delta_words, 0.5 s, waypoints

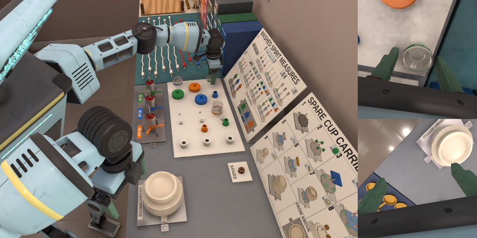R -138 517 279, 0 100 0, 41 0 91, 110. L 134 730 995, 0 100 0, -9 0 100, 62. Base. Camera 755, -3 71 70, 100 4 0

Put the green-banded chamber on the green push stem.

R right 0 L right 0 ccw 1 close 19 B500500500
